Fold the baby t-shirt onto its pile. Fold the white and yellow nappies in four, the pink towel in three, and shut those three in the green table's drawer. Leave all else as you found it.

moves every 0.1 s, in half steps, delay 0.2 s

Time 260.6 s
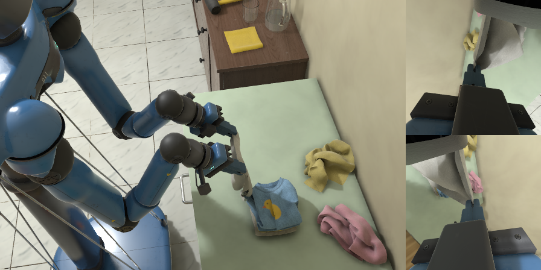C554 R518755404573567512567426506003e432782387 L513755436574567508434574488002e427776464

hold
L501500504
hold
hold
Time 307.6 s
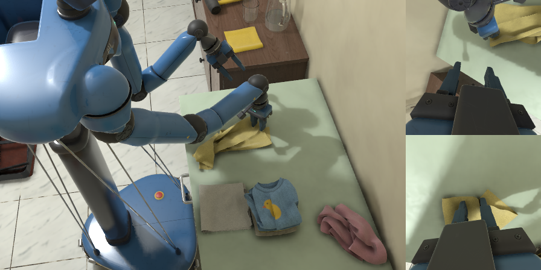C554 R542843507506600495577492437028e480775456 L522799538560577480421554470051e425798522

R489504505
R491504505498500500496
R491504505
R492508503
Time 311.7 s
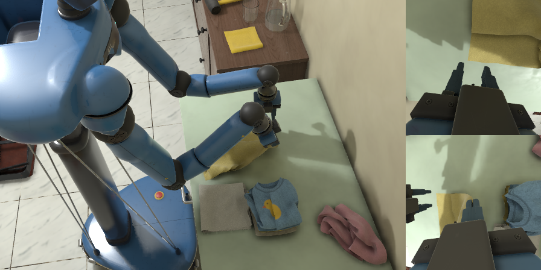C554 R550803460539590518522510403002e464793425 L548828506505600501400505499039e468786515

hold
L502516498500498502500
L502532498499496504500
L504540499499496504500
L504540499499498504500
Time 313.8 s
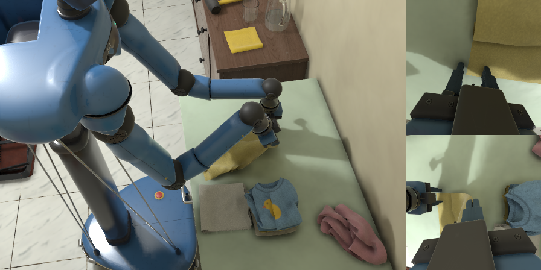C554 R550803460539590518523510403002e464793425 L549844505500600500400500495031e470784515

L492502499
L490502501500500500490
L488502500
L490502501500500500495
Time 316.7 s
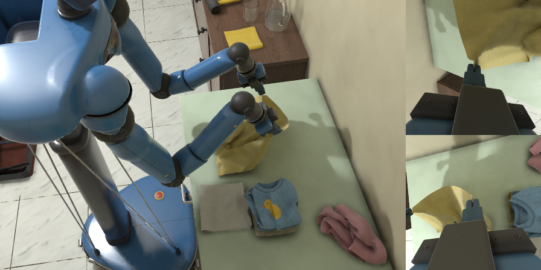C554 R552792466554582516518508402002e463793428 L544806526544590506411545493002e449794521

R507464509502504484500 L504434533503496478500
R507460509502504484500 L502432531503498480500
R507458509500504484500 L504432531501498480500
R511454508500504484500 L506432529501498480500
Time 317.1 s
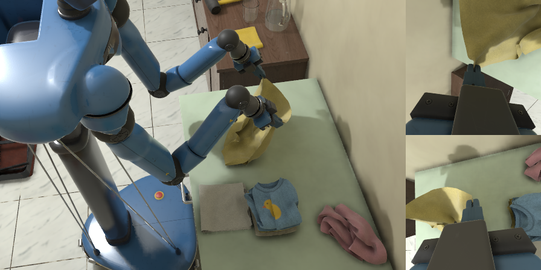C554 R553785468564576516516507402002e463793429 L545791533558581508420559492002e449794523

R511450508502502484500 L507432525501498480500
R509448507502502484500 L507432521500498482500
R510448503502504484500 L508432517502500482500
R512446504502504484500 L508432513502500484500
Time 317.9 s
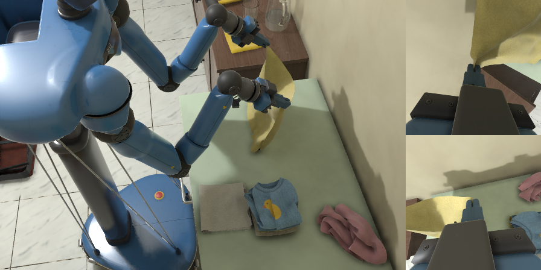C554 R557763470579559514513506401002e467790434 L548763541577564510437577492002e456791527

R512436502502502486500 L511436508502500488500
R510442501502502488500 L511444506502500488500
R508454501501500490500 L510454503501500490500
R504474501501500494500 L504472503
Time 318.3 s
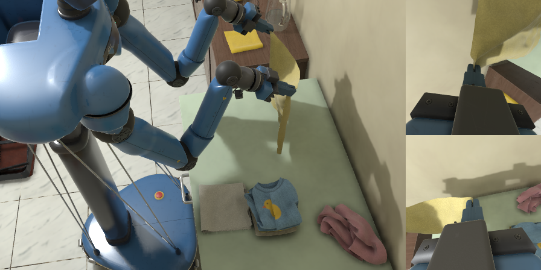C554 R560747471586549513513505401002e474786439 L551748543583555511446584493002e466786529

R500490500
hold
hold
R500500500
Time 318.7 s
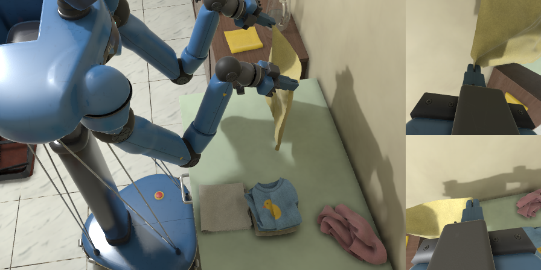C554 R561744471587547514513505401002e475785440 L551744543584553511447585493002e468785530

hold
hold
hold
hold
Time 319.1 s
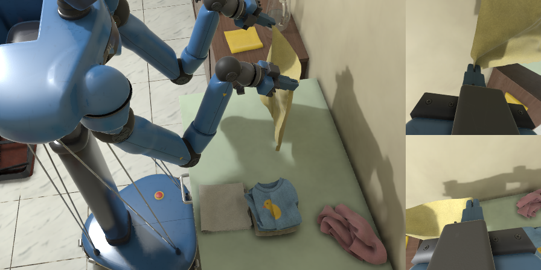C554 R561744471587547514513505401002e475785440 L551744543584553511447585493002e468785530

hold
hold
hold
hold
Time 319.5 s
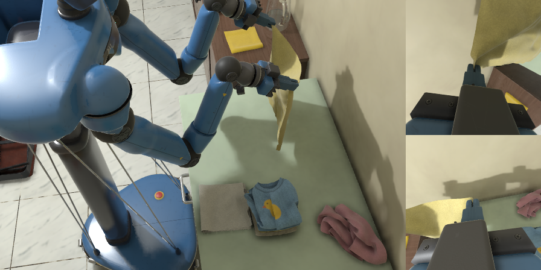C554 R561744471587547514513505401002e475785440 L551744543584553511447585493002e468785530

hold
hold
hold
hold
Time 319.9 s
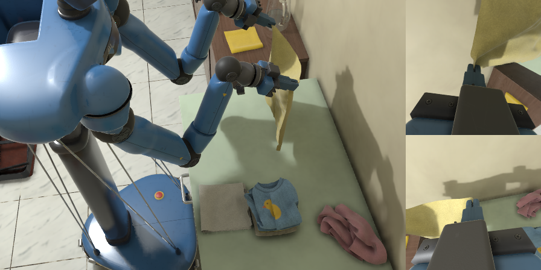C554 R561744471587547514513505401002e475785440 L551744543584553511447585493002e468785530

hold
hold
hold
hold
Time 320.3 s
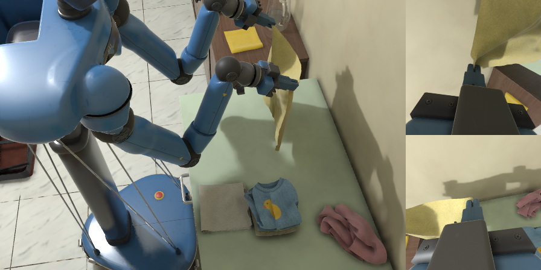C554 R561744471587547514513505401002e475785440 L551744543584553511447585493002e468785530

hold
hold
hold
hold
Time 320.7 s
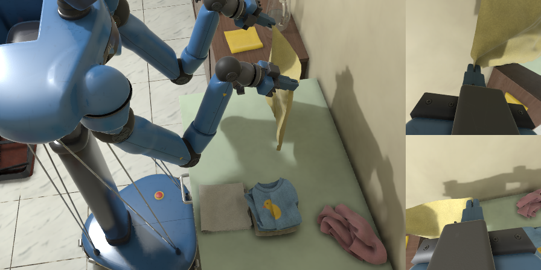C554 R561744471587547514513505401002e475785440 L551744543584553511447585493002e468785530

hold
hold
hold
hold
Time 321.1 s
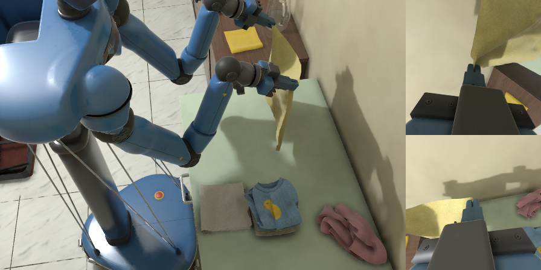C554 R561744471587547514513505401002e475785440 L551744543584553511447585493002e468785530

hold
hold
hold
R530506500 L530506504500500502500
R563514498 L561512508
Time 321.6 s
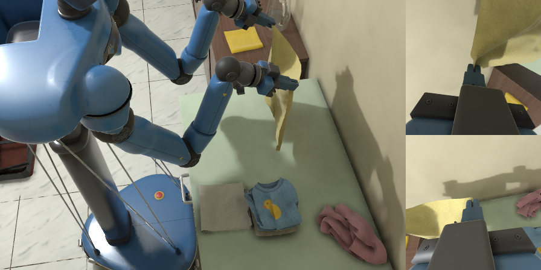C554 R561744471587547514513505401002e475785440 L551744543584553511447585493002e468785530

R579518498498500500500 L577516512499500504500
R581520499 L579520513499498506500
R565522499 L563522510499498506500
R541528497498500500500 L541528508499500506500
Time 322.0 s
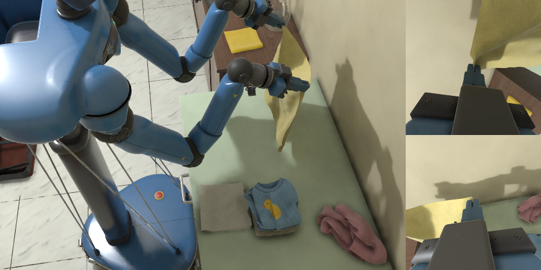C554 R574747471587547513513504401002e481782439 L564747545582556510445583493002e474781531

R506544497497500504500 L506544503499500508500
R478560497499500510500 L478558497498500512500
R458562494498500512500 L458562494498500512500
R448556493498500514500 L448556493498500514500
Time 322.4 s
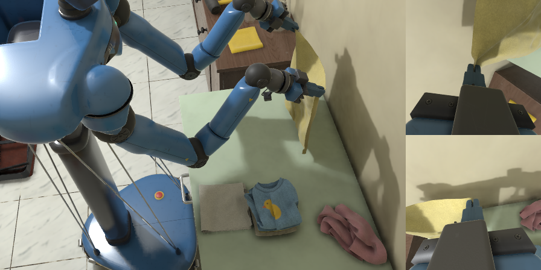C554 R581756471586550513513503401002e479784437 L571756546578561510439579492002e473782530

R439552492498500514500 L439552492498500514500
R433548491498500514500 L431548491498500514500
R429546490498500516500 L429546490498500514500
R429546490498500516500 L429544490498500514500
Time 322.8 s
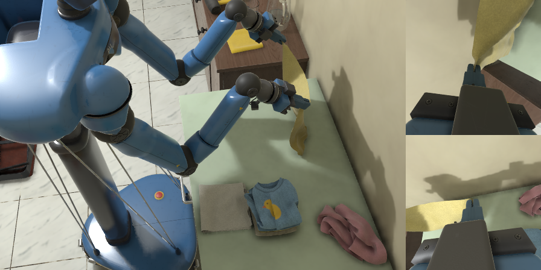C554 R571767470581557513513504401002e472788434 L561767545573568510433573491002e465787529

R433546491498500514500 L433544491498500516500
R437546492498500514500 L437544492498500516500
R439544492498500514500 L441544492498500514500
R439544492498500514500 L441544492498500514500
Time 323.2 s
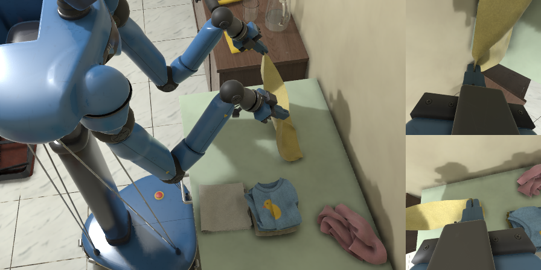C554 R555777468575565512513504401002e461793430 L545777543565575509425566490002e454792527

R441542492498500514500 L439544492498500514500
R441542492498500514500 L439542492498500514500
R439542492498500514500 L439542492498500514500
R437542492498500514500 L437542492498500514500
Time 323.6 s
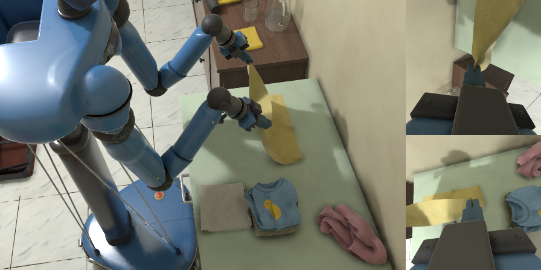C554 R542787466568573511513504401002e452796425 L532787541557582508419558490002e443796525

R433542491498498514500 L435542491498500514500
R431542489498498514500 L431542491498500514500
R429544490498500514500 L427542490498500514500
R429542490498500514500 L427542490498500514500
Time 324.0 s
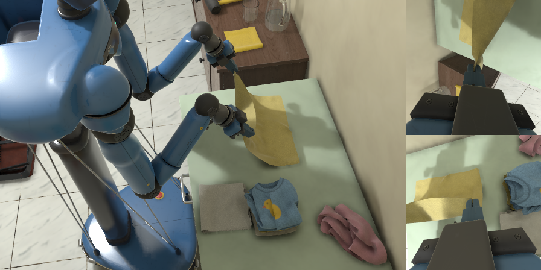C554 R526797464559580511513504401002e439798417 L516797539548588506413548489002e426798522

R433538491498500512500 L435538491498500514500
R441534492498500512500 L443534492498500512500
R450530493498500512500 L450530493499500510500
R458526494499500510500 L458526494499500510500
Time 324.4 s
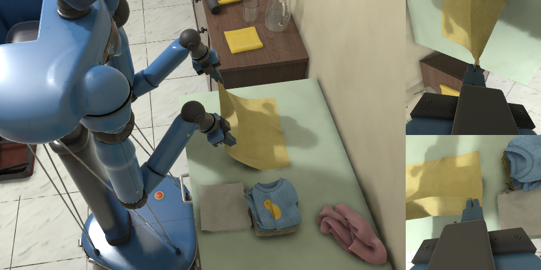C554 R511806462551585510513503401002e430798408 L501806537539592505409539488002e412797519

R464524495499500508500 L464524495499500510500
R466522496499500508500 L466522496499500508500
R470518496499500508500 L470518496499500508500
R476514497499500506500 L476514497499500506500
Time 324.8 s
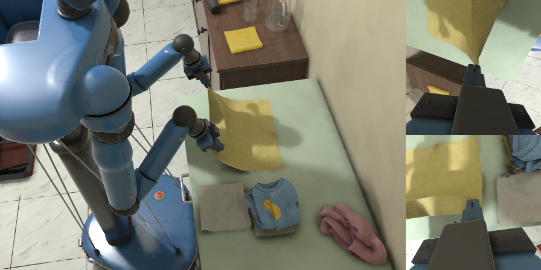C554 R502811461546589509513503401002e427797404 L492811536533594504406533488002e406796517

R488508498499500504500 L486508498499500504500
hold
hold
hold
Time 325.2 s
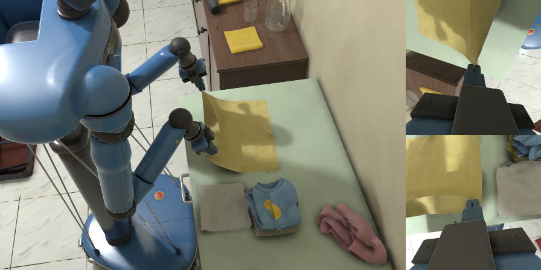C554 R497815460542591508513503401002e425796402 L487815535529596504405529488002e402795516

hold
hold
R506506501497500504500 L508508499500500502500
R514514500497502510500 L518516500499502504500
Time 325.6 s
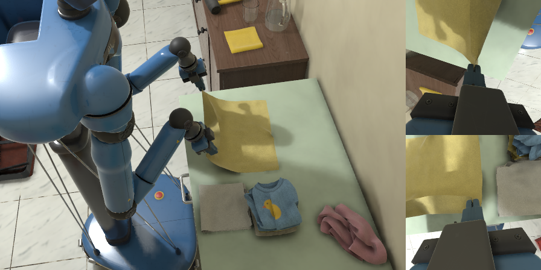C554 R497815460542591508513503401002e425796402 L487815535529596504405529488002e402796516

R520518501494502511500 L528518502499502504500
R528518502494502511500 L534518501499502504500
R540516501496502512500 L544514500501502504500
R552512501498502512500 L556512501501502504500
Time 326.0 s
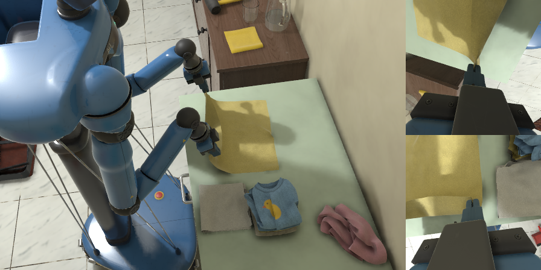C554 R501818460536593505512501401002e428797406 L492818535527596503404527489002e405796517

R563510500499502510500 L566510501499502506500
R568510503499504510500 L570510501499502506500
R564510503501504510500 L566510501499502504500
R556512501501502510500 L558512502499502504500
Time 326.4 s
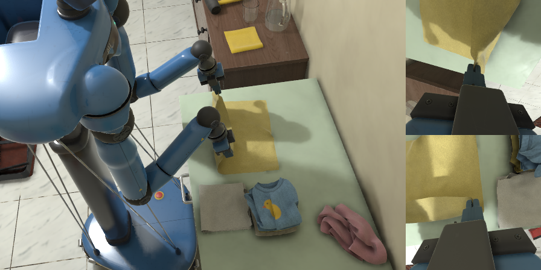C554 R513821460527596503510501401002e437798415 L505821535523597503403523490002e418798520

R550512503499500508500 L550512501499502504500
R546512502499502508500 L546512502499502506500
R546514502499502508500 L544514502499502506500
R546516504499502508500 L544516502499502506500
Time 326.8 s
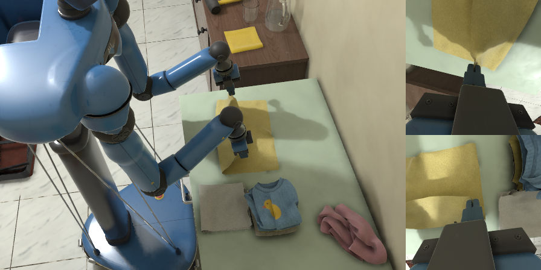C554 R527824461519598503508501400002e451796423 L519824536518598502402518492002e435797523

R546518504499502506500 L544518502499502506500
R546520502499502506500 L546520502499502506500
R544522502499502508500 L544524504499502506500
R542524504499502506500 L542526504499502508500
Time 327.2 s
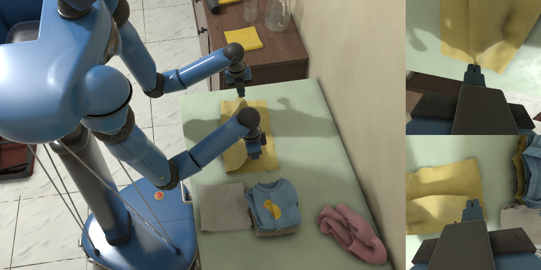C554 R537828462513599502507501400002e461794426 L529828536513599502401513493002e446795524

R540526503499502506500 L538524501499500508500
R536526503499500508500 L536524501499500506500
R534526504499500508500 L534526503499502508500
R532526502499502508500 L530526502499500508500
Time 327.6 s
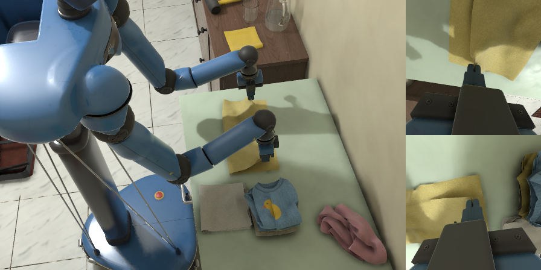C554 R545834462508600501506500400002e468791429 L537833537508600501401508494002e454792525

R528522502499500508500 L526522501499500508500
R524518503499500506500 L522520501499500508500
R514510502499500504500
L502502500
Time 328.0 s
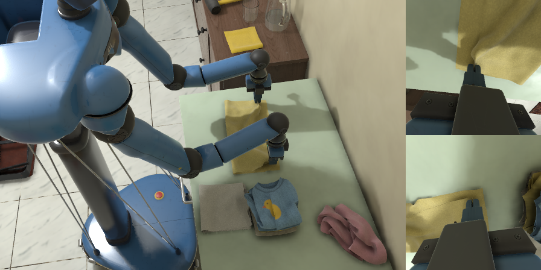C554 R552839463501600500506500400002e477787431 L543839537501600500400501494002e463788526

hold
hold
R498500500
hold
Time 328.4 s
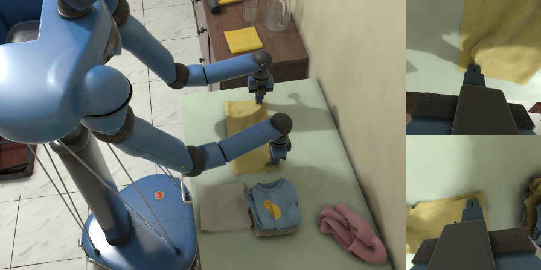C554 R553840463500600500506500400002e479785432 L544840537500600500400500494002e465787527

hold
R500502502
hold
hold
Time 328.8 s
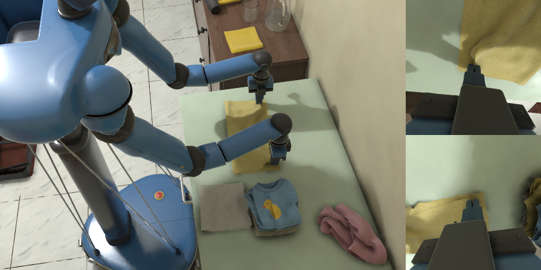C554 R553840463500600500506500400002e479785432 L544840537500600500400500494002e465787527

R500498500
hold
R500502498 L500502500
R501506494 L501506504
R501508492 L501508506
R501506490 L501506506
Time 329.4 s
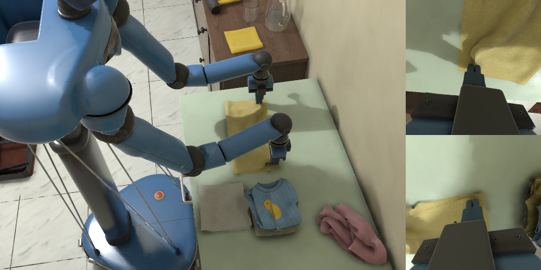C554 R553841463500600500506500400002e479785432 L544840537500600500400500494002e465787527

R499504490500500500510 L501504504500500500510
R499502490500500500506 L506502503502500500506
R502500488500500500516 L508500501502500500516
R502498488 L512498500500500500500
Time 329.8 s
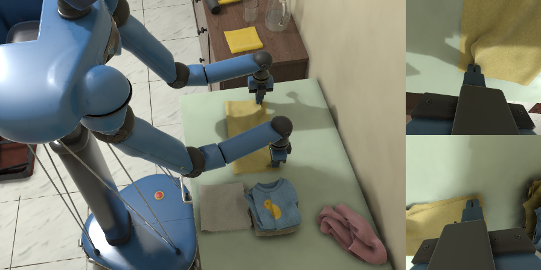C554 R553842461500600500506500400002e479786431 L545842539500600500400500494002e466787527

R500498488500500500525 L512498500500500500528
R499500490 L512500500
R501500490500500500531 L510500501500500500523
L506498501
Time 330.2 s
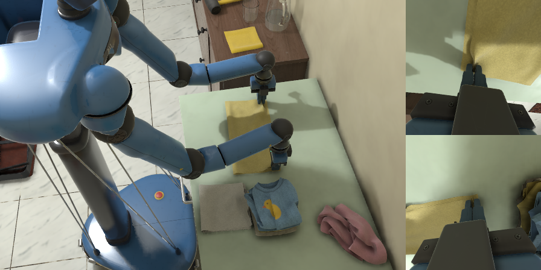C554 R553842459500600500506500400005e478786430 L547842539500600500400500494013e468786527

R499500496 L504498501
hold
hold
R500498500
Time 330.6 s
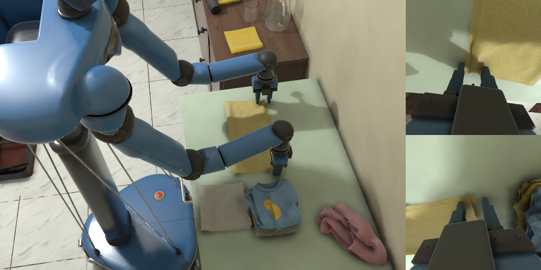C554 R553842457500600500506500400036e478786430 L549842539500600500400500494036e469784528

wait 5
R500498500
hold
hold
hold
R500490500500496498500 L510500499
R500480500500490498500 L520502501
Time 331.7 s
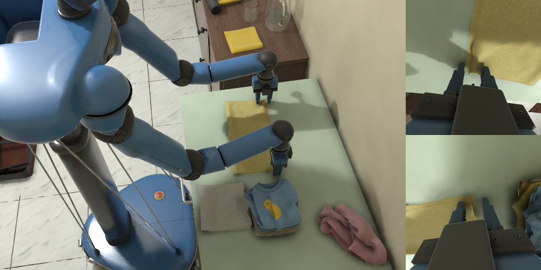C554 R553842457500600500506500400036e478786430 L549842539500600500400500494036e469784528

R500476498500486498500 L522500501
R500474498500484498500 L518500500
R500468498501484496500 L514494502500500498500
R501460496501482494500 L508488501
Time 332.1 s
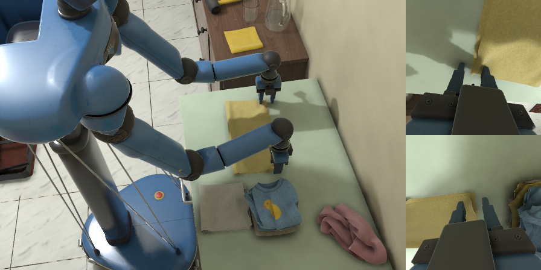C554 R553838457501600500514500401036e478786429 L552842539500600500400500494036e473782528

R501456496499478492500 L504480501501498496500
R501454496499474490500 L504474501501496494500
R501456496499474490500 L502474500501496494500
R503464494499474490500 L502478498501496494500
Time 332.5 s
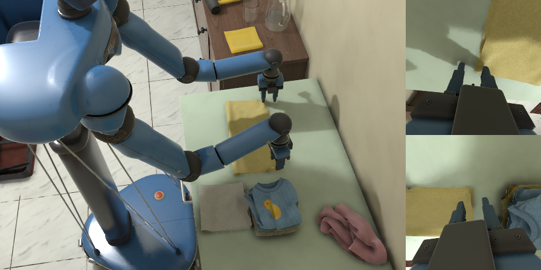C554 R554829456507600501529499404036e477787429 L554839539502600501400502493036e474781528

R503472494497474492500 L500482498499494496500
R503478494497472494503 L499484496499494496500
R503482494497472494500 L497486492501492496500
R501482492497472494500 L496486487498490498500
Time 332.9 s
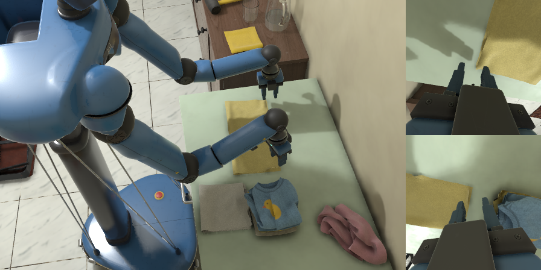C554 R554821455514599502551495414036e475788428 L555834539507600501401507488036e472783528

R501482490495472493500 L492486485498486498500
R504482488495470493500 L490488483498484498500
R504484486495470495500 L489488478496484497500
R504486486495470495500 L487488476497484496503
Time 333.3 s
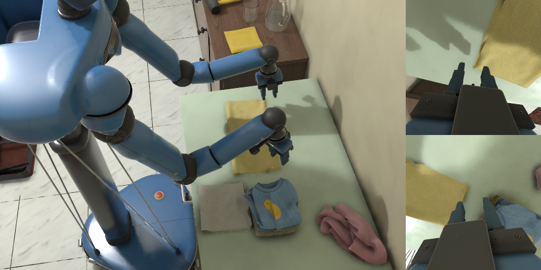C554 R555818453518598502566490425039e474789427 L553832536508600501402508480036e470784527

R504486486495470493500 L485490474497482496500
R502486486495468493500 L486488472496480497500
R502488486493468495500 L484488470496480499500
R504488486493470495500 L484490470496478497500
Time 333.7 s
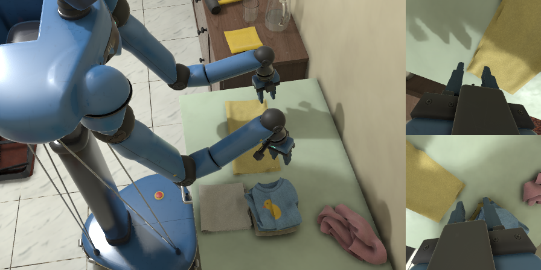C554 R556814450522598503581484443039e473789426 L551829530511599499406510467039e466787525

R504490486493468495500 L484492468496478497500
R502492486493470495500 L484494470496480499500
R501494492496482497500 L490494481496488499500
L495498493
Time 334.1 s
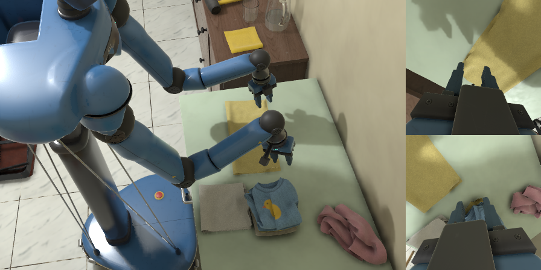C554 R556812447525597503592477468039e472790425 L547827523513599498414511450039e462789522

hold
hold
R501496494496486497500 L494496485498490500500
R502494486493472495500 L486494470496480499500
